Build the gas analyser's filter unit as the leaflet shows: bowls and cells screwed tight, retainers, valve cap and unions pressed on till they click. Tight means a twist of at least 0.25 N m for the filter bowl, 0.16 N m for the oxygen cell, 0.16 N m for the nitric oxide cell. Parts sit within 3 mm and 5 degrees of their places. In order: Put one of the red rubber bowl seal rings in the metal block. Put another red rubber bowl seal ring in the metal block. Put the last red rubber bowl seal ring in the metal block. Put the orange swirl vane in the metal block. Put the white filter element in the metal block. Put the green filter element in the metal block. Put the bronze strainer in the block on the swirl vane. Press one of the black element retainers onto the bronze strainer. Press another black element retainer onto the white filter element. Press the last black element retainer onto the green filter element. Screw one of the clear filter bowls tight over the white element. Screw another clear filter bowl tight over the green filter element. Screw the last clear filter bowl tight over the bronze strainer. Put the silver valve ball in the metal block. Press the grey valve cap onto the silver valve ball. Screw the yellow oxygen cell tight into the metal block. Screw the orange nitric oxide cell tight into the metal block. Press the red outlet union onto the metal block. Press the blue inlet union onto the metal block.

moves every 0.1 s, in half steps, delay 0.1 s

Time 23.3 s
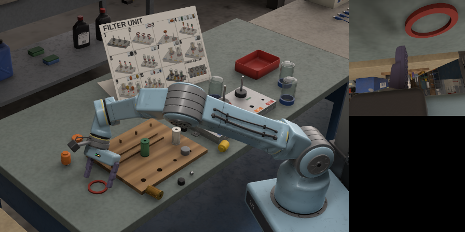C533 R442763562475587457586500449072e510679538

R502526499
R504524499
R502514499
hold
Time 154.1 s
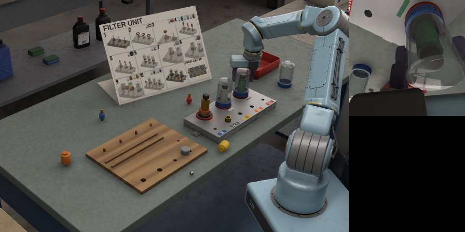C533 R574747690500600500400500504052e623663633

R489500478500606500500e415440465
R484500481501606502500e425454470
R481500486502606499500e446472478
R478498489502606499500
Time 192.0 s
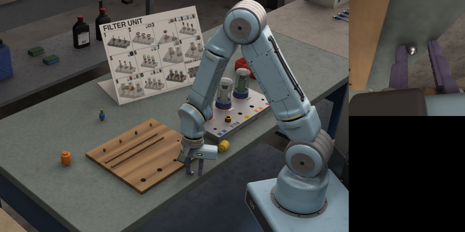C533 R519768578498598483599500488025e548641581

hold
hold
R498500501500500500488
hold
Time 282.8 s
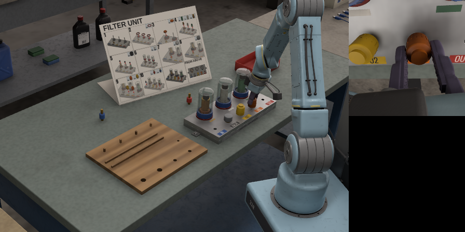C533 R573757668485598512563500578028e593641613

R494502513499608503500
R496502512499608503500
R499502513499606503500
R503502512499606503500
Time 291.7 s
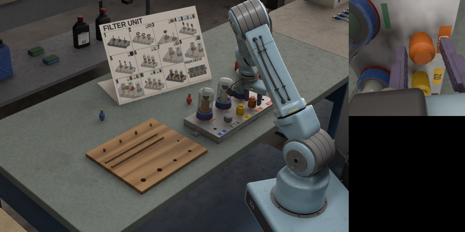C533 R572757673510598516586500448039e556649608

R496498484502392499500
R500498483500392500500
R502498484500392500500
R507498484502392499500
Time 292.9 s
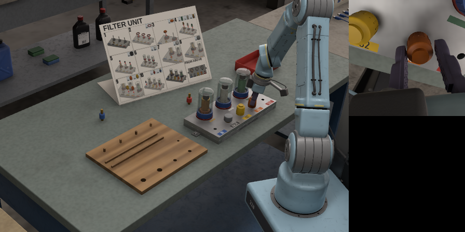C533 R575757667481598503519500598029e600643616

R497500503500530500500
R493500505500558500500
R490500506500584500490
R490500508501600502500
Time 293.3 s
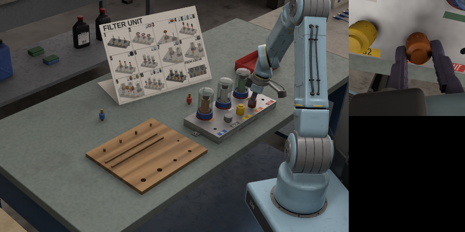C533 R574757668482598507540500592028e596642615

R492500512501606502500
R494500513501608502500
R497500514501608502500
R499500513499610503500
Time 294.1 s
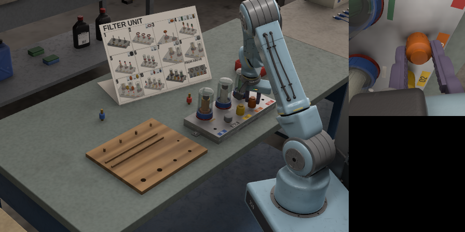C533 R573757672508598517592499460028e560647608

R504502505501542502511e467522503
R501502504
R499500503
R496500501500492500500
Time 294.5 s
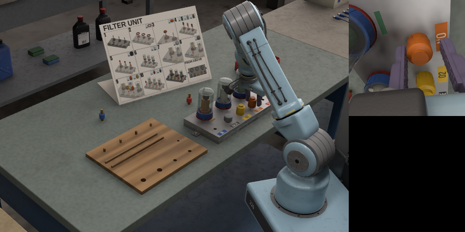C533 R573757674513598514572500431039e551652608

R495500498500470500500
R494500496500444500500
R494498490500418500500
R494498485502402499500
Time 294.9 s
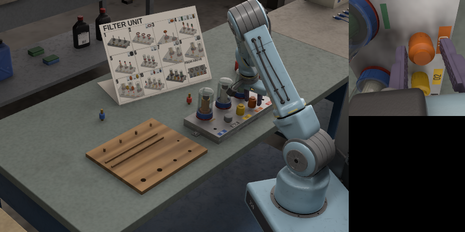C533 R572757673510598516586500449039e556650608

R498498484502396499500
R499498486500392500500
R503498486500392500500
R507498484502394499500
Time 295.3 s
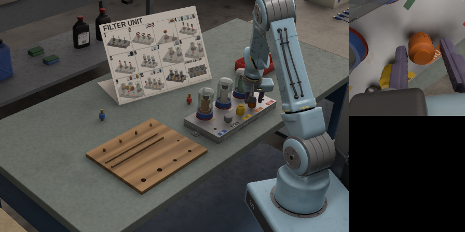C533 R572757670496598518597500523039e575642610

R507500486502392499500
R511500489500394500500
R512500491500408500500
R510500494500428500496
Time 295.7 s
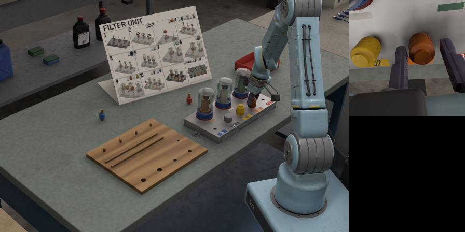C533 R573757667484598510551500586039e593641613

R506502500499458498500
R503502503498488501481
R500500504
R499500503500506500500
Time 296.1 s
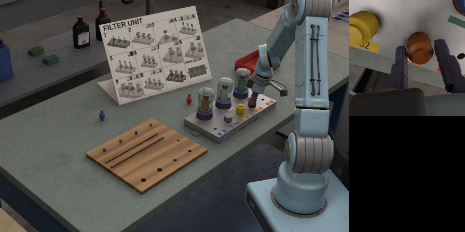C533 R575757667481598504519500598030e599643615

R496500501500530500500
R493500503500558500500
R491500506500582500500
R490500508501600502500
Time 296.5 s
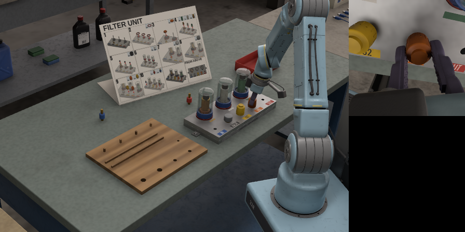C533 R574757668483598508540500592028e595642614

R494500511501606502500
R494500511499606503500
R496500512499606503500
R499500513499608503500
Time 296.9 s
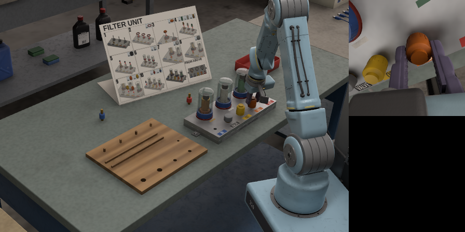C533 R573757670493598518593499538028e580642610

R503502512499608503500
R505502513499606503500
R506502510499592503500
R505502507501574502500
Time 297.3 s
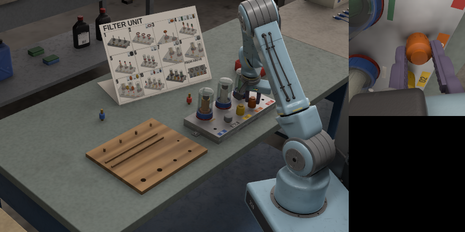C533 R573757673508598517591499460028e559648608

R504502505501542502500
hold
hold
R500500500501500502514
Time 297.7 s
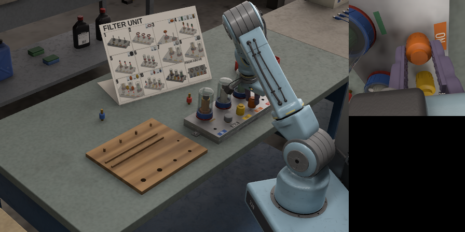C533 R574757674514598513572499431028e551652608

R498500501501498502511
R497500503
R496502501500492500500
R493502499500470500500
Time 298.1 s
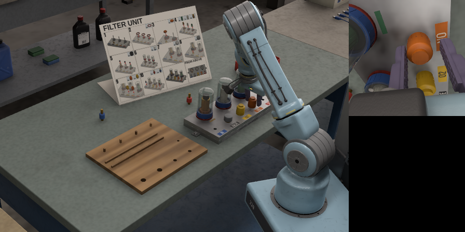C533 R573757674513598514572500431039e551652608

R493500494502444499500
R496498489503418501500
R494498485500402500500
R497498486500394500500
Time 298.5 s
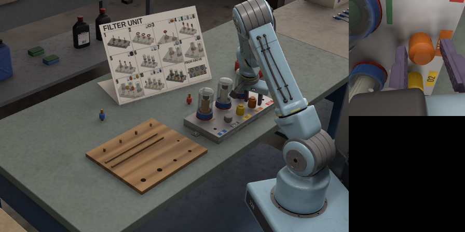C533 R572758673507598518593500464039e560647608

R499498486500392500500
R503498486502394499500
R507498484502392499500
R509500486500392500500
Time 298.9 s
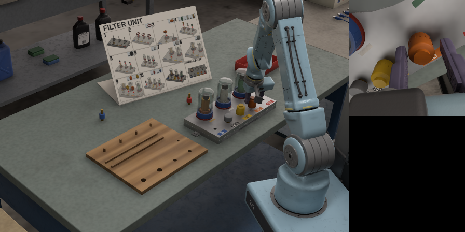C533 R572757669492598517591500542039e580642611

R511500489500396500500
R510500492500410500500
R509500496500428500496
R506502500500458500500
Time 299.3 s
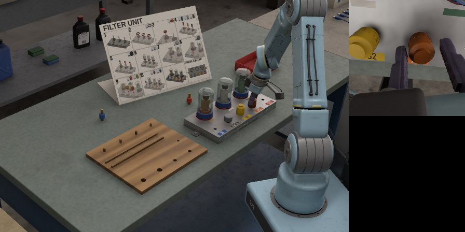C533 R574757667482598507537500593039e596642614

R503502503500486500483
hold
R501500502500506500500
R498500501500532500500
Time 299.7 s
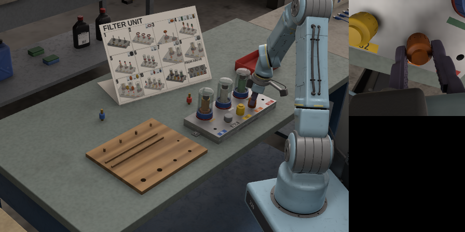C533 R575757667481598504518500598028e599643616

R494500502500560500500
R491500506498584501500
R492500507499600503490
R493500509499606503500
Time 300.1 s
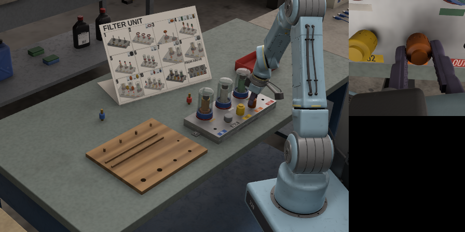C533 R574757668484598511555500583028e593642614

R496500510499606503500
R498500512499608503500
R500500511499608503500
R503500512499610503500
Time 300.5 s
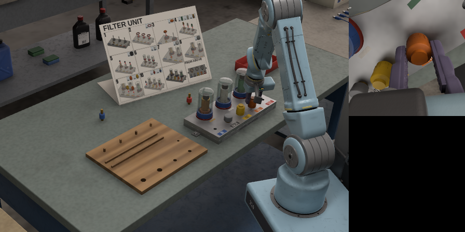C533 R572757671497598519598499519028e575642610

R504502509499604503500
R506502509499592503500
R504502505499572503515
R501502504501540502511
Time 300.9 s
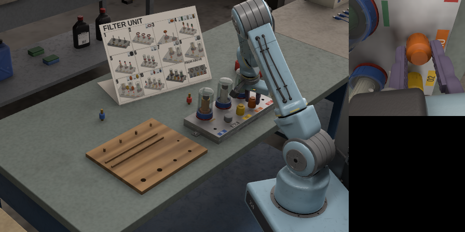C533 R573757673511598516584499445028e555650608

R499502503501514502500
R499500503501500502500
R496500501500490500500
R495500498500470500500
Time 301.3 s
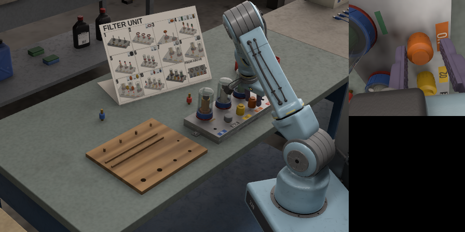C533 R573757674513598514572500431039e551652608

R493500494500444500500
R496498489500418500500
R495498487500402500500
R497498486502396499500
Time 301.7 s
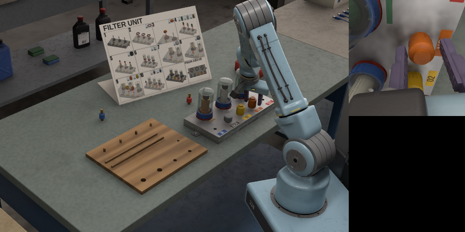C533 R572758672507598518593500464039e560647608

R499498486502394499500
R502498484500394500500
R507500484500392500500
R510500487500392500500
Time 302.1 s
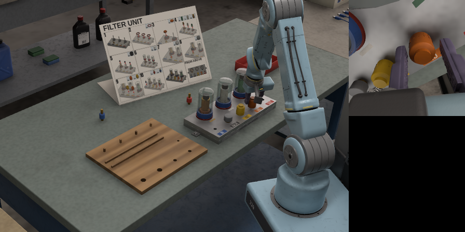C533 R572757669492598517591500542039e581642611

R511500489500396500500
R512500491500408500500
R509500494500426500496
R506500500500460500500
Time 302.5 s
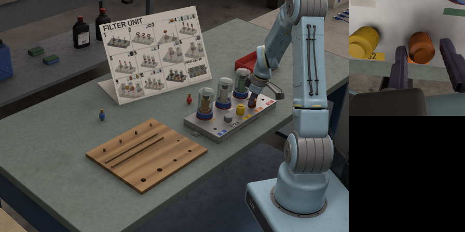C533 R574757667482598507537500593039e597642614

R503500503500488500483
R501500504
R499502503500506500500
R496500501500530500500
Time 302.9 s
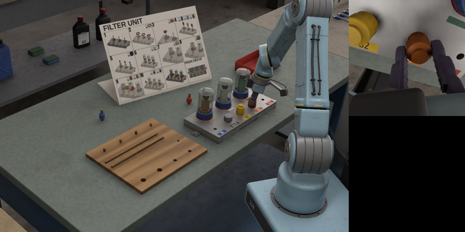C533 R575757667481598504519500598028e600643616

R493500503500558500500
R491502506500584500500
R490502508499600503490
R491502510499606503500
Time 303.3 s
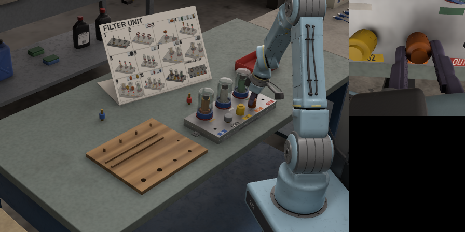C533 R574757668484598511556500583028e593642613

R494502511499606503500
R496502512499608503500
R499502513499608503500
R503502512499608503500
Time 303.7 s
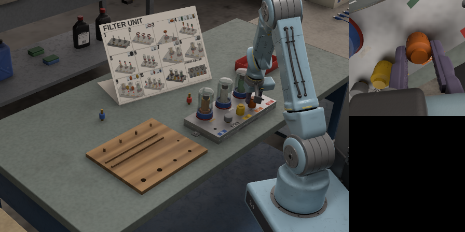C533 R572757670497598519598499518028e575642610

R504504511499606503500
R506504510499594503500
R505504507501572502500
R503502503501542502500
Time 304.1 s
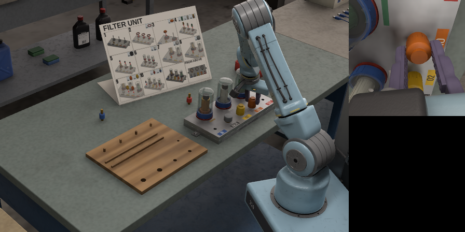C533 R573757673511598516584499445028e555650608

hold
hold
R500500500501500502515
R498500501501500502511
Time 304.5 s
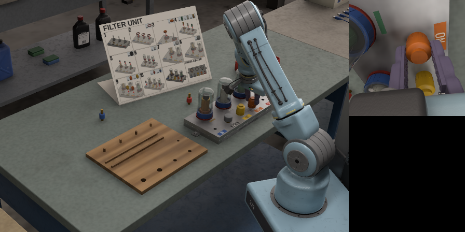C533 R574757673514598513572499431028e551652608

R496500501
R496502501500492500500
R496502500500466500500
R495500493500440500500
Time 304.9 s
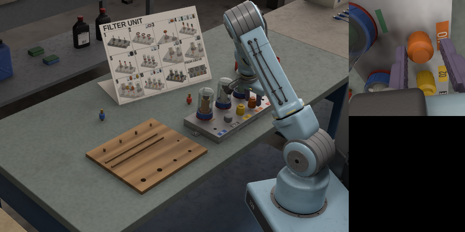C533 R573757674513598514574500433039e552652608

R496498489502412499500
R494500485502394499500
R497498486500388500500
R499498486500392500500
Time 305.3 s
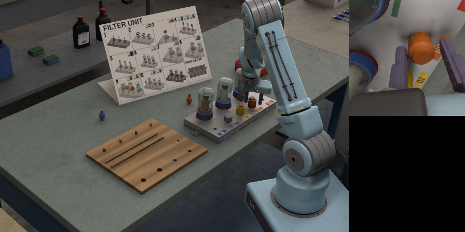C533 R572758671503598519599500488039e566645609

R502498484500394500500
R507498486502394499500
R510500487500392500500
R513502488500392500500
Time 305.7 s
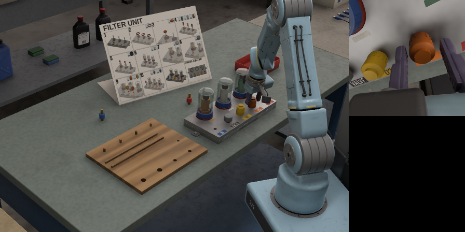C533 R572757668488598515577500564039e587641612

R514500492500398500500
R513500495500412500500
R508500499500438500496
R503500503500472500500
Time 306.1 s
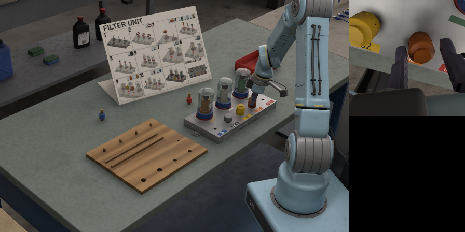C533 R575757666481598503513500599039e601643616

R501502504500494500483
hold
R499500503500516500500
R496500501498542501500
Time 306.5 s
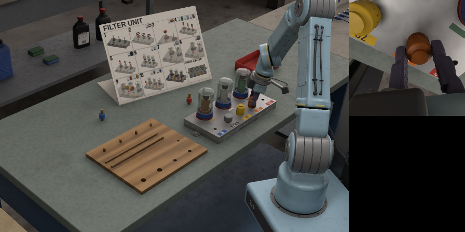C533 R575757667481598500500499600028e602644617

R493500503498568501500
R491500504500588500500
R491500506500598500500
R492500507499598503500
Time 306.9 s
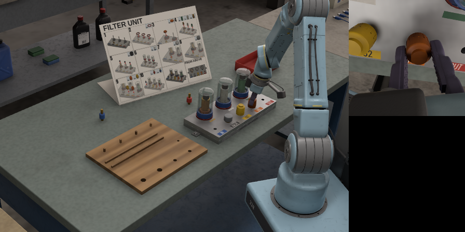C533 R574757668483598509545500589028e595642614

R493500509499600503500
R496502510499600503500
R497502510499600503500
R500502511499600503500
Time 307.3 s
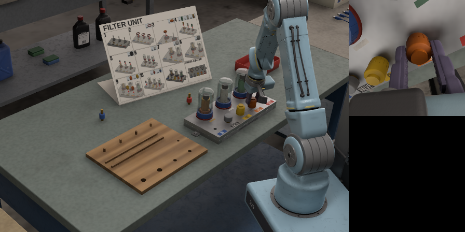C533 R573757670494598518594499535028e579642610

R501502508499592503500
R503502507499578503500
R501502504499554503500
R501502502501528502500
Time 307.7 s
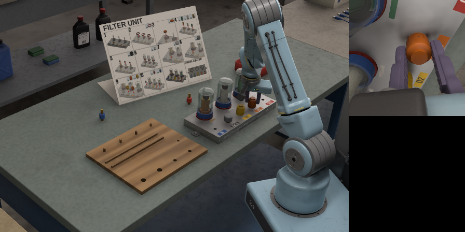C533 R573757672507598518595499469028e562646608

hold
hold
R498500501500502500514
R498500501498502501510
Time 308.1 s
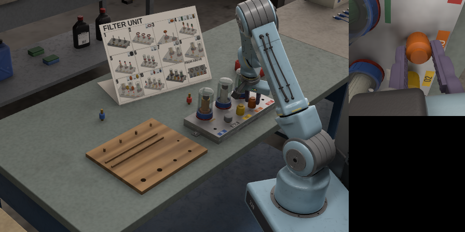C533 R573757672508598518591500458028e559647608

R498500501
hold
hold
hold
hold
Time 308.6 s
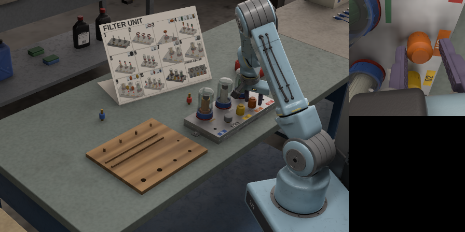C533 R573757673508598517591500458038e559648608

R500484500
R500462500500500500494
R494432500500498500500
R484412502
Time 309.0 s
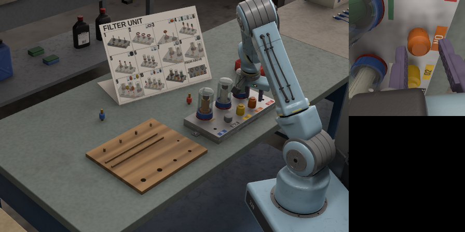C533 R572752673508598517591500458034e560646606

R454408510496492501500
R421418517493486503500
R394452521491482504500
R376480524489480504500
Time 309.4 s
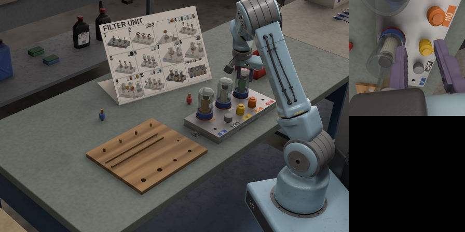C533 R560733675505599514593500465032e559641597

R370498526487480505500
R372508525488480503500
R378534523488480503500
R384562523489480504500
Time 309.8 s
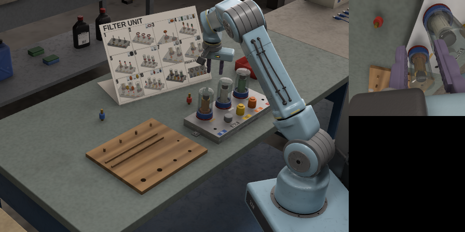C533 R532733679502600506598499479032e550649602

R415584519493486503500
R446590511496490501500
R474570506
R494544502
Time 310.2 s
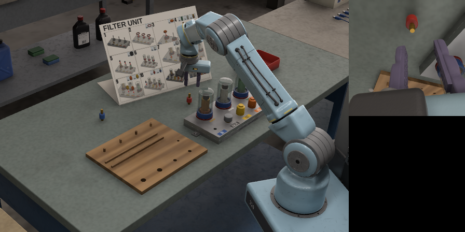C533 R516751682501600500599499489032e540663611

R503518501
hold
hold
hold
R500508500
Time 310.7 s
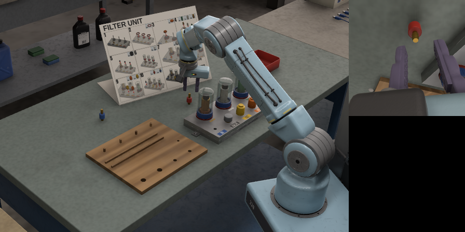C533 R516754682500600500599500489032e539666613

R500520500498500501500
R501540502
R501552502
R502546499
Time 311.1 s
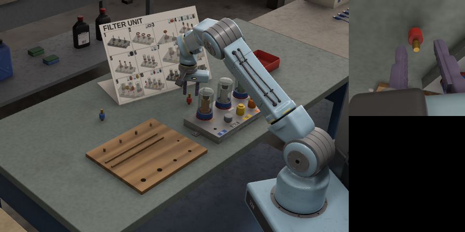C533 R516760683500600500599500489032e538668614

R502526499
R502512499
hold
hold
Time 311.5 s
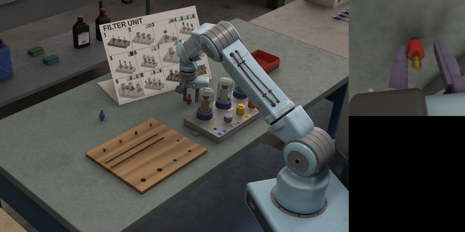C533 R516766682500600500599500489032e537671616

R500498500500500500479
hold
hold
hold
hold
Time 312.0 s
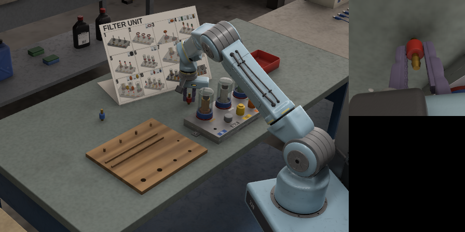C533 R516766682500600500599500489019e537671616

hold
hold
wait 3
R500486500
R503468501
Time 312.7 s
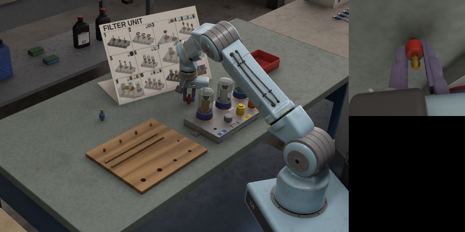C533 R516765682500600500599500489018e537671616

R513438499500496500500
R527414498500490500500
R559400498500478500500
R589402497500466500500
